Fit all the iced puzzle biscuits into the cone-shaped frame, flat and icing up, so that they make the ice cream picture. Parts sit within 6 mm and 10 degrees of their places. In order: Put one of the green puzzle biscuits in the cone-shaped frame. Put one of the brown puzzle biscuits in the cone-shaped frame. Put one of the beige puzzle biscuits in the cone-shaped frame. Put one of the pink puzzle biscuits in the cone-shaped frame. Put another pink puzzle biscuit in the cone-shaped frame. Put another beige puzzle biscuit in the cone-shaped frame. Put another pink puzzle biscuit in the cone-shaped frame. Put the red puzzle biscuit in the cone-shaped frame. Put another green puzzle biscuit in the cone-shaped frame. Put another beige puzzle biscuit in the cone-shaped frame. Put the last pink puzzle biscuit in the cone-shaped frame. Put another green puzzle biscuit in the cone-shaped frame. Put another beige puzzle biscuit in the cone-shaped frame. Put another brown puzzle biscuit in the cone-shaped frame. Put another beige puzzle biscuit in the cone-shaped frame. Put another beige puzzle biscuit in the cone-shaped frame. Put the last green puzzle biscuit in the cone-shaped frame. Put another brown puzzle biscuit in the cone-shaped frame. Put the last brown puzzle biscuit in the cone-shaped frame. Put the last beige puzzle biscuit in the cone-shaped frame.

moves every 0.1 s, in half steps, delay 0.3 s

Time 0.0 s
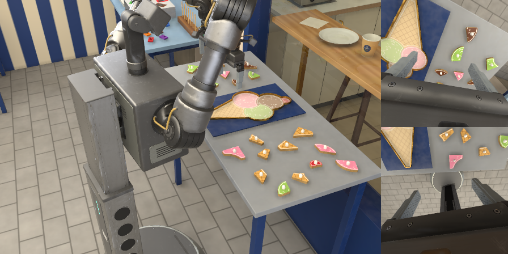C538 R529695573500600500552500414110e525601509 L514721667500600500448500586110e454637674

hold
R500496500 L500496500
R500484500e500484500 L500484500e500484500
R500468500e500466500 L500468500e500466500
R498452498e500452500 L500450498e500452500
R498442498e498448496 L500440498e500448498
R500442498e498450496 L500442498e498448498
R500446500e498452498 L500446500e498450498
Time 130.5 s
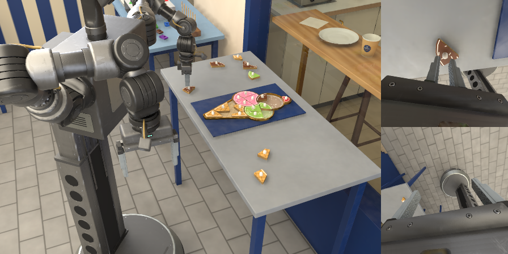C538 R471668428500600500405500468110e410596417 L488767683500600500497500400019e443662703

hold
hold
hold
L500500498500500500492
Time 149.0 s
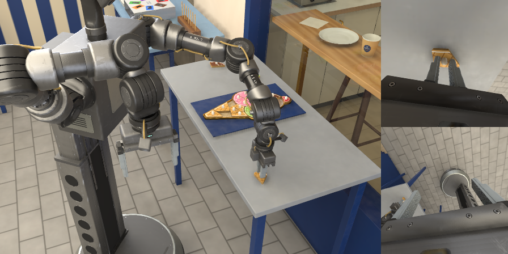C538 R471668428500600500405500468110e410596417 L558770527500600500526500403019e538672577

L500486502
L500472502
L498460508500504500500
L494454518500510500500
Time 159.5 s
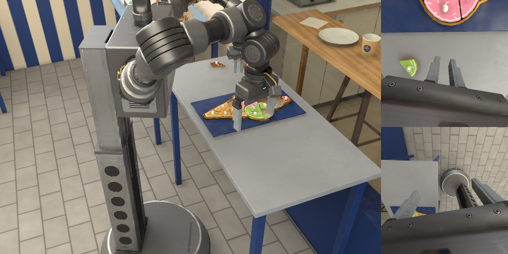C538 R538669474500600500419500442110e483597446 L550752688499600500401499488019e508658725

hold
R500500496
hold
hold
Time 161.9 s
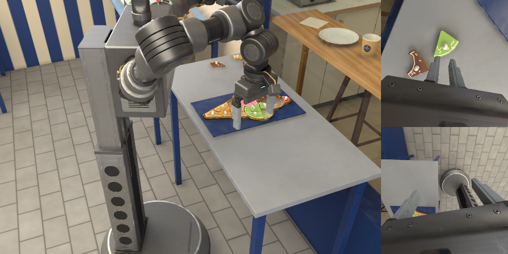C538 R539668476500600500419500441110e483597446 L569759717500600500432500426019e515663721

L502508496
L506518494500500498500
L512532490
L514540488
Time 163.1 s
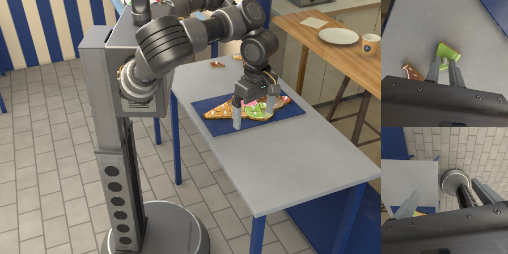C538 R538668476500600500419500441110e483597446 L572771714500600500433500426019e520669717

hold
hold
hold
L498496500
L498486500
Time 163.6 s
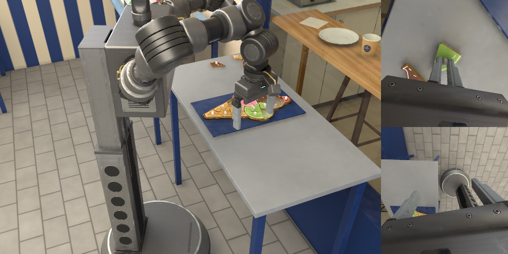C538 R538668476500600500419500441110e483597446 L572771714500600500433500426012e520669717

L500472500e498478504
L502460494500496500500
L500452486500490500500
L500454472500476500500
L501462460500464500500
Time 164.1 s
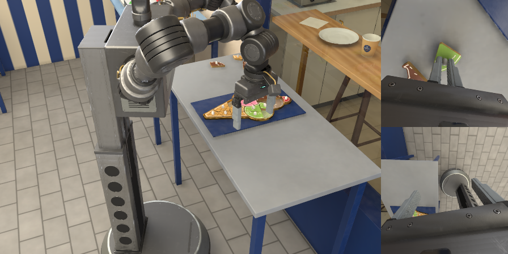C538 R539668476500600500419500441110e483596446 L572767714500600500433500426012e520665717

L505474440498450500500
L507484426498438502500
L507494412500430502500
L507498406500426500500
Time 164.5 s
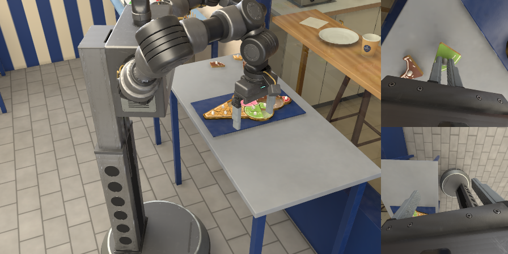C538 R538668476500600500419500441110e483596446 L573759708501600500447501415012e519663718

L505500404500424500500
L505500404500424500500
L507500404500424500500
L507500402498424500500e543506459
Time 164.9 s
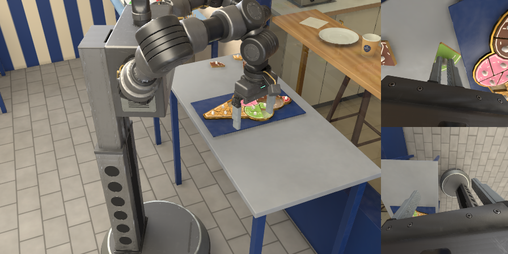C538 R539668476500600500419500441110e483596446 L574758691500600500490500400012e524665714

L507500402498422500500e547494453
L507498402500422500500e549490447
L505498402500422500500e547494445
L505500402500424500500e549498439
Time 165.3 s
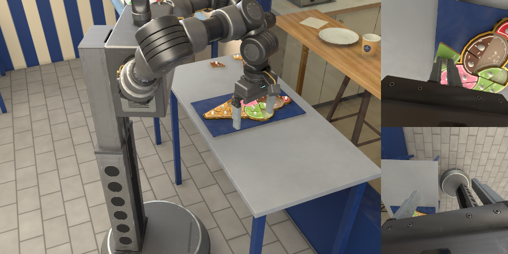C538 R539668476500600500419500441110e483597446 L575758672500600500540500408012e532666706

L507500404498424500500e547498437
L507498404498424500500e549492431
L507500408498422500500e541494433
L505502412500424500500e537508434
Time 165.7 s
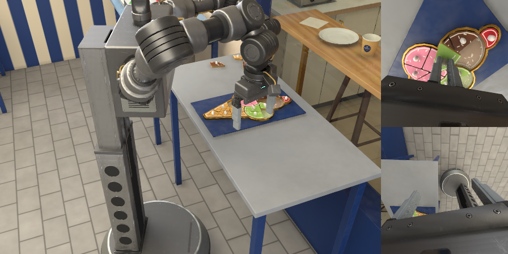C538 R538668476500600500419500441110e483597446 L576758653500600500580500439012e542665694

L505506422500430500500e533512436
L503512434500438502500e527506442
L503510450498452500500e519502458
L502512466500466500500e514506468
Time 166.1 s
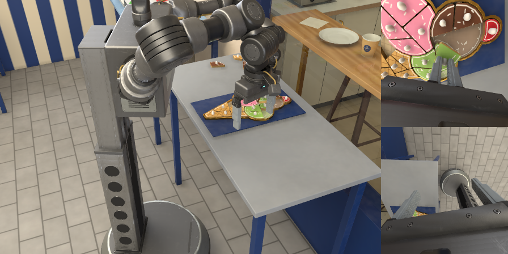C538 R539668476500600500419500441110e483596446 L578758636500600500599500486012e549666682

L500510480500480500500
L502504490500490500500
L500502496
hold
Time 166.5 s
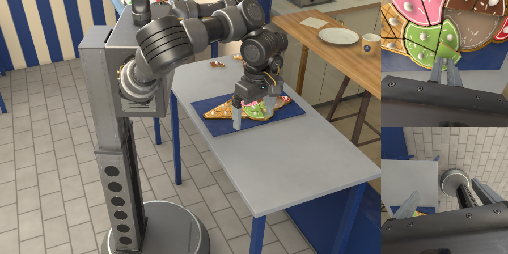C538 R539668476500600500419500441110e483597446 L578760627500600500599500515012e552666675

hold
L500504500
L500510500
L500518500500498500500
L498524500
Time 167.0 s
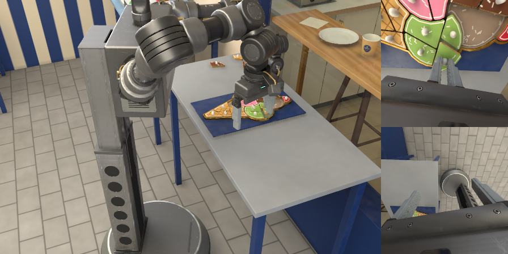C538 R539668476500600500419500441110e483597446 L578761626500600500598500518012e552667674

L498528500
L500526500
L500522500
L500514500
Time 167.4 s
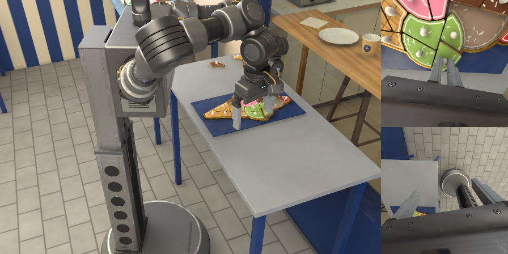C538 R539668476500600500419500441110e483597446 L578765626500600500598500519012e552670674

L500506500
hold
hold
L500500500500500500507
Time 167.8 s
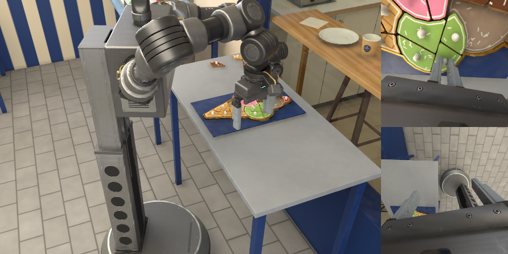C538 R539668476500600500419500441110e483597446 L578769626500600500598500519012e552672673

hold
hold
hold
L500494500
L500484500
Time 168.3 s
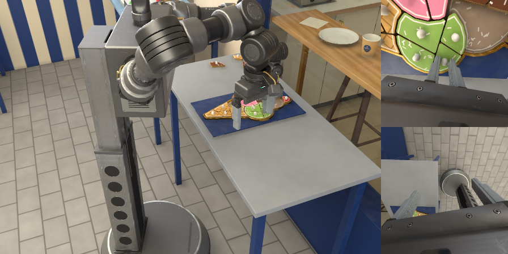C538 R539668476500600500419500441110e483597446 L578769626500600500598500519019e552672673

L500470504
L498462512
L496460528
L495464546500502500500
L493474572
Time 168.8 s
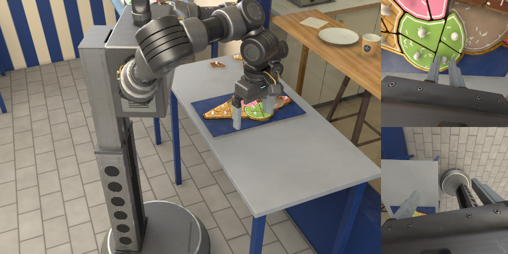C538 R539668476500600500419500441110e483597446 L578765626500600500598500519019e552669675

L491484594500502500500e463476574
L491490614500502500500
L490496628500504500500
L488500632
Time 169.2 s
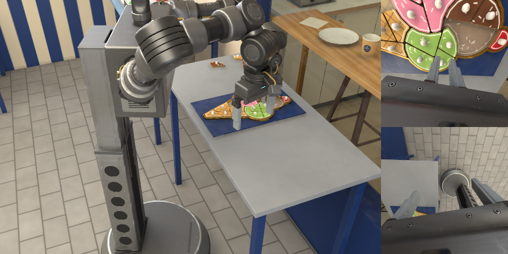C538 R539668475500600500419500441110e483596446 L577759636500600500598500518019e547665686

L488500634500502500500
L490500634500502500500
L490500636500504500500
Re500502500 L488500636e441490557
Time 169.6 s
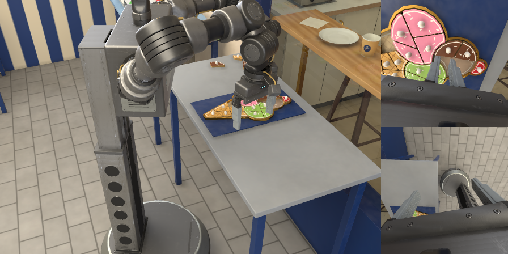C538 R538668476500600500419500441110e483596446 L575758661500600500599500516019e536663703

L488498634502502500500
L488498634502502500500
L488500634502504500500
L488502632
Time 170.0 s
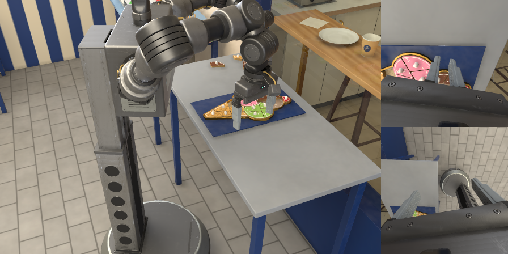C538 R539668476500600500419500441110e483597446 L573758687500600499599500514019e524661714

L490502626500502500500
L491500614500502500500
L491502600
L495502580502504500500e500500498
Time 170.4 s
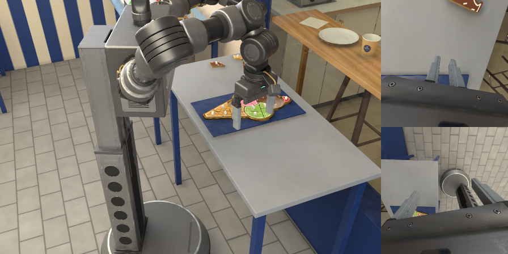C538 R538668476500600500419500441110e483597446 L571758713500600500599500512019e516662720

L497502558e504500496
L498502538e504500496
L498502522e504500498
L498502512
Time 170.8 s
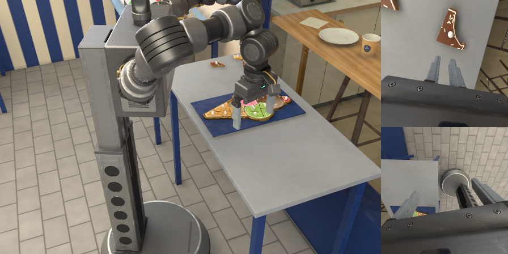C538 R538668476500600500419500441110e483597446 L569758731500600500599500510019e515662720

hold
hold
hold
Re504494494 L500508504
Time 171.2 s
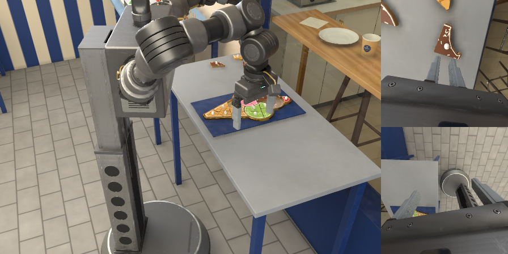C538 R539668476500600500419500441110e483597446 L569759736500600500600500510019e516662720

L500520510
L498532518
L498542520
L500542518
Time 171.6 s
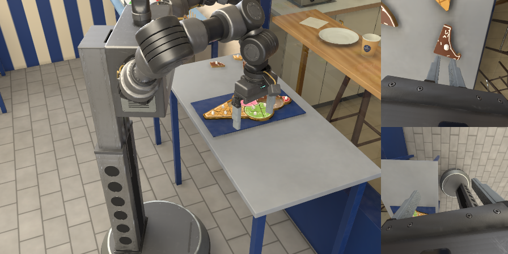C538 R538668476500600500419500441110e484596446 L569760737500600500599500510019e517662719

L498540512
L498528506
L500516500
L500506500
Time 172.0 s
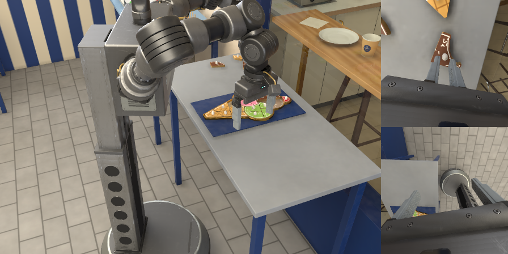C538 R539668476500600500419500441110e484596446 L569768740500600500599500510019e520668717

hold
hold
L500500500
hold
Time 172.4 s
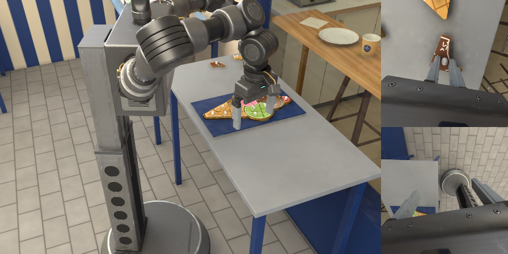C538 R539668476500600500419500441110e484596446 L569771740500600500599500510019e520670716

L500500500500500500492
hold
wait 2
L500492500
L500480500
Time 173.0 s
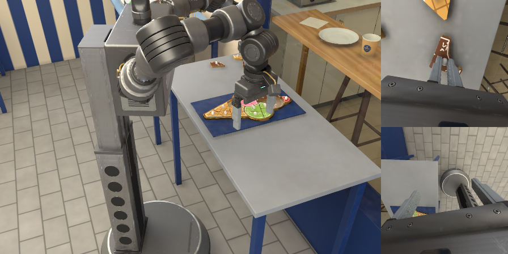C538 R539668476500600500419500441110e484596446 L569771740500600500599500510012e520670716

L500464496500502498500
L500454492500506498500
L502452480500516500500
L506458468500530500500
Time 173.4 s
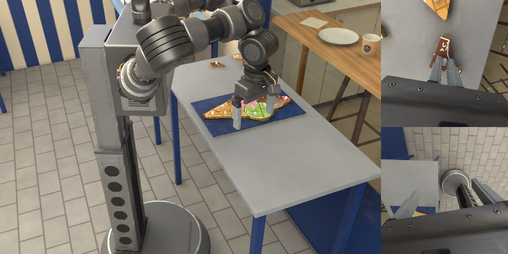C538 R539668476500600500419500441110e484596446 L569767740500600500600500510012e519667718

L509468450500546500500
L509480434500560500500
L511488422500570502500
L513494414500576502500
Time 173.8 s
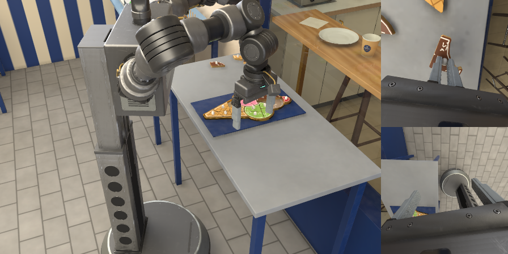C538 R538668476500600500419500441110e484596446 L570759734501600500600499492012e516662720

L515498408500580500500
L515500404498582500500
L515500406500582500500
L513500406500580500500
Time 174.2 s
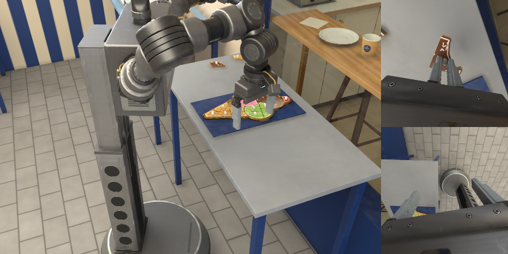C538 R538668476500600500419500441110e484596446 L572758718500600500584500445012e518659718

L513500406500580500500
L513498406500580500500
L513498408500580500500
L513498408498580500500
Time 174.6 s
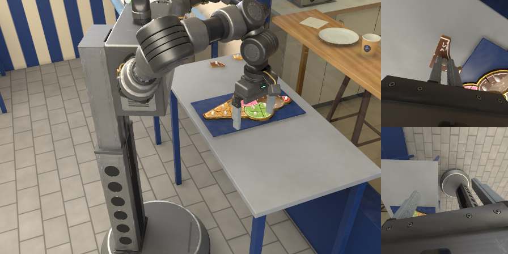C538 R539668476500600500419500441110e484596446 L575758700500600500542500409012e524657714

L515500406498580500500
L515500404500582500500e543500455
L515500406500582500500
L513500406500580500500
